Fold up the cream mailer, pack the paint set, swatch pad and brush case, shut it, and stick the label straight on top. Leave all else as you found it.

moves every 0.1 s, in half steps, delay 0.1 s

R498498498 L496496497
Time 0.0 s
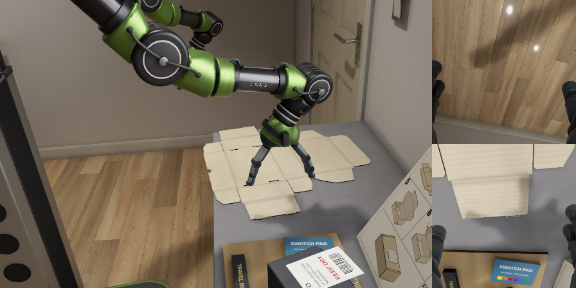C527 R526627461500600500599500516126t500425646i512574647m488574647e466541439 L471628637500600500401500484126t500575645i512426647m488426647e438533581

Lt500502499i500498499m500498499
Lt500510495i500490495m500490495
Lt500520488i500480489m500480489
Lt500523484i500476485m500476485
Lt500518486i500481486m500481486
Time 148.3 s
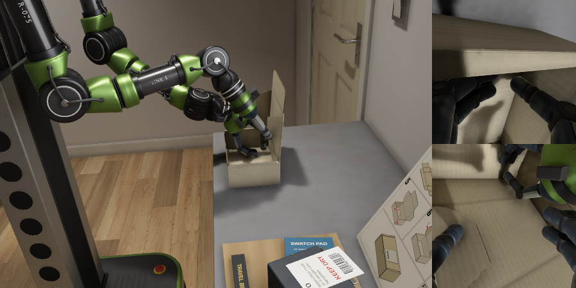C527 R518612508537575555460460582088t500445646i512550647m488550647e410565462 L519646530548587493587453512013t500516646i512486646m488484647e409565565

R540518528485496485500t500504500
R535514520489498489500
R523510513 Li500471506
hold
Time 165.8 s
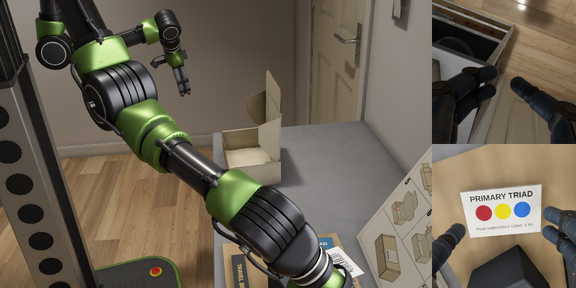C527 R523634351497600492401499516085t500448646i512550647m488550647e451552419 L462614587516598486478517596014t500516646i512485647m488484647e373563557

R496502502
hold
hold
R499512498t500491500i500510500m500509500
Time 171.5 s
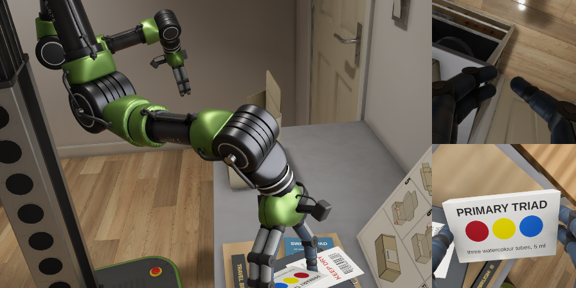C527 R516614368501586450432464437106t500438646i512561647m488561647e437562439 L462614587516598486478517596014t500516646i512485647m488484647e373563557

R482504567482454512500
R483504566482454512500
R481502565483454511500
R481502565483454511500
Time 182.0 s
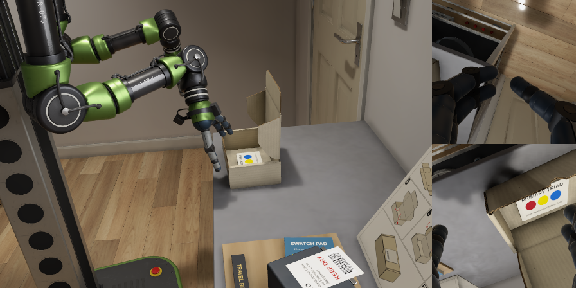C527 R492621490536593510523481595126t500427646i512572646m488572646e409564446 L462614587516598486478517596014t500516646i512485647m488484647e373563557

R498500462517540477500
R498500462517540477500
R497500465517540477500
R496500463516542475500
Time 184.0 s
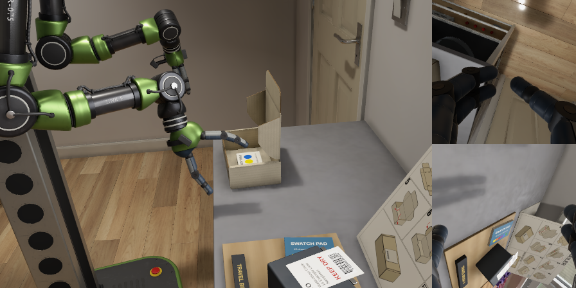C527 R493621467576563482565430529126t500427646i512572646m488572646e391559437 L462614587516598486478517596014t500516646i512485647m488484647e373563557

R513500477516540484500
R516500475516542484500
R519500476516544484500
R522500477517544482500
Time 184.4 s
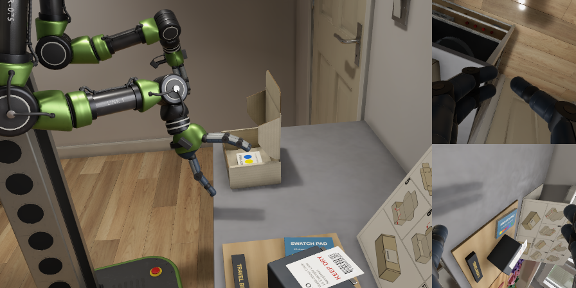C527 R495621463576559471563423510126t500427646i512572646m488572646e391559438 L461614587516598486478517596014t500516646i512485647m488484647e373563557

R523500476517544482500
R522500477517544482500
R522500477518544483500
R522500477518544483500
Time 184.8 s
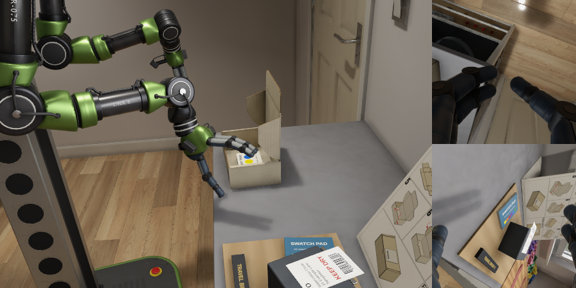C527 R499621459572555458555417487126t500427646i512572646m488572646e393560441 L462614587516598486478517596014t500516646i512485647m488484647e373563557

R523500476518544483500
R523500476518544483500
R524500478518544483500
R523500479519544485500
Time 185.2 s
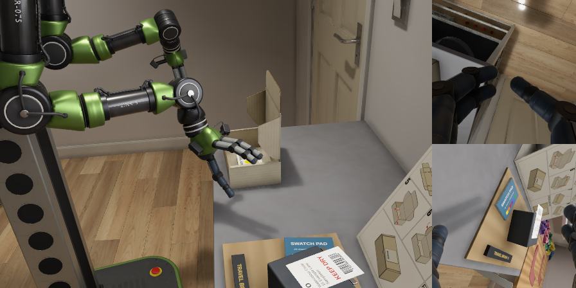C527 R503621455565553446541415466126t500427646i512572646m488572646e396562444 L462614587516598486478517596014t500516646i512485647m488484647e373563557

R523500479519544485500
R523498476520546487500
R523498476520546487500
R523498476520544487500
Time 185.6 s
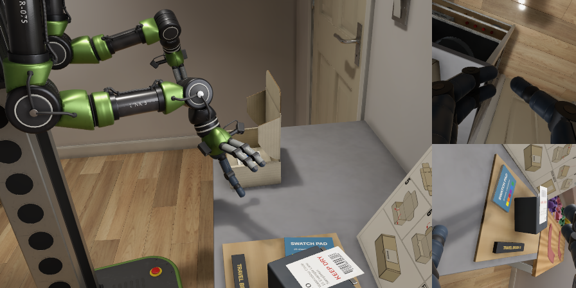C527 R506621451555555437523417449126t500427646i512572646m488572646e400563447 L462614587516598486478517596014t500516646i512485647m488484647e373563557

R523498476520544487500
R523498476520544487500
R523498476520544487500
R523498476520544487500
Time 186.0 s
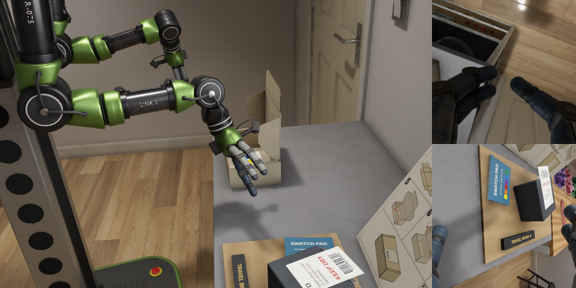C527 R510622447542559431503423436126t500427646i512572646m488572646e404564450 L462614587516598486478517596014t500516646i512485647m488484647e373563557

R523498476520544487500
R523498476520544487500
R523498476520544487500
R522498474520544487500
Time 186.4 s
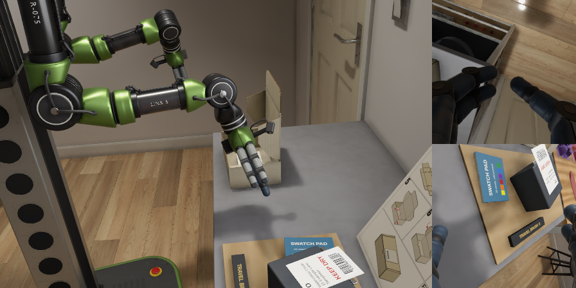C527 R514622443529564429481431430126t500427646i512572646m488572646e410565453 L462614587516598486478517596014t500516646i512485647m488484647e373563557

R522498474520544487500
R522498474522544486500
R523496476523544488500
R522496474523544488500
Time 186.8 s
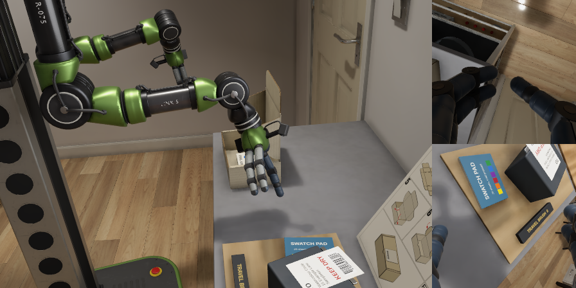C527 R518622439517571431459442430126t500427646i512572646m488572646e415565454 L462614587516598486478517596014t500516646i512485647m488484647e373563557

R522496474523544488500
R522498474523544488500
R522498474523542488500
R521498475525542487500
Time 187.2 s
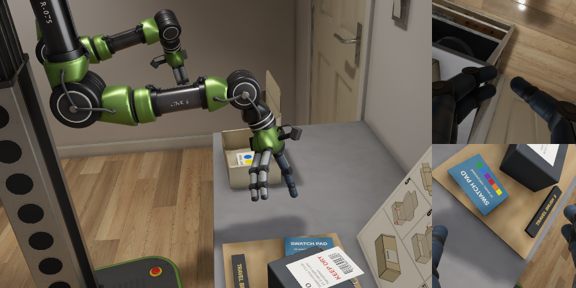C527 R521622435505578438438454436126t500427646i512572646m488572646e420565455 L462614587516598486478517596014t500516646i512485647m488484647e373563557

R521496472525542487500
R521496472526542488500
R521496472526542488500
R521498472526540488500
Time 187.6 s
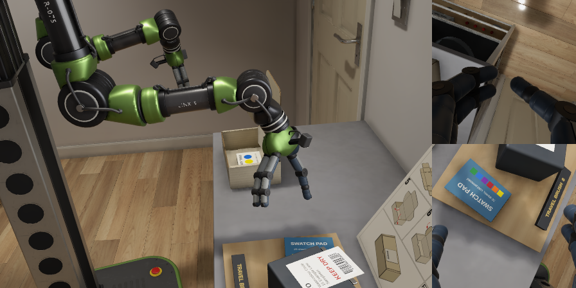C527 R525621431498586450422467447126t500427646i512572646m488572646e425565454 L462614587516598486478517596014t500516646i512485647m488484647e373563557

R520498473525542487500
R521498475526542486500
R520498473525542487500
R521498472525542487500
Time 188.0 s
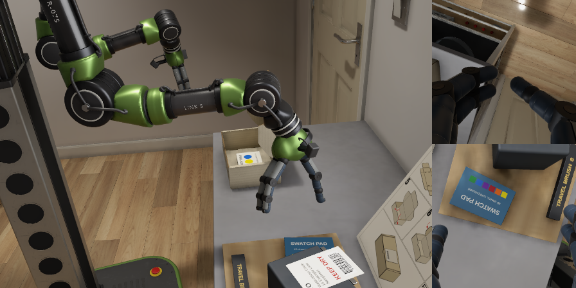C527 R528622428494593464409480464126t500427646i512572646m488572646e430565453 L462614587516598486478517596014t500516646i512485647m488484647e373563557

R521496472526542488500
R520498473526542488500
R520498473526542488500
R520498473525540487500
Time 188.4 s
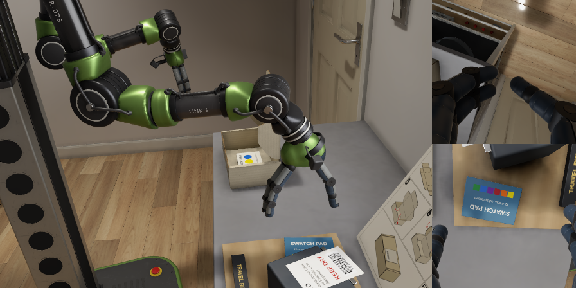C527 R532622424493598479402490484126t500427646i512572646m488572646e434564452 L462614587516598486478517596014t500516646i512485647m488484647e373563557

R520498473525540487500
R518502474525540487500
R513524482518530490500
R504552491
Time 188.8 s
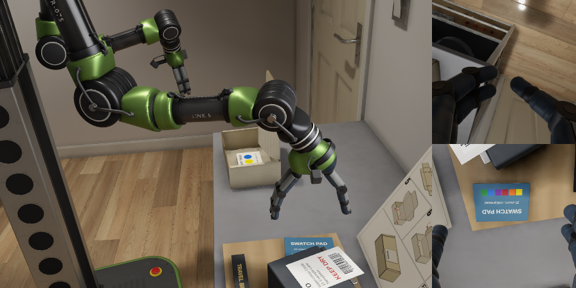C527 R535622419497600494400498506126t500427646i512572646m488572646e436563449 L462614587516598486478517596014t500516646i512485647m488484647e373563557

R499576498
R497580499
R497558499
hold
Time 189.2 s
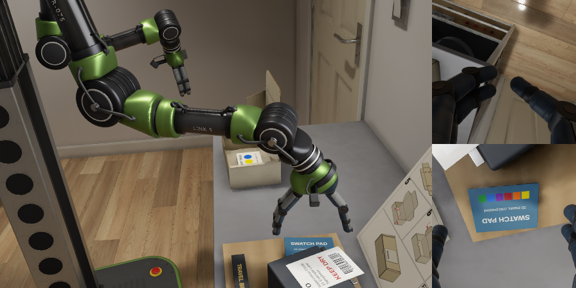C527 R536633419498600497401498510126t500427646i512572646m488572646e438563449 L462614587516598486478517596014t500516646i512485647m488484647e373563557

R498510501
hold
hold
hold
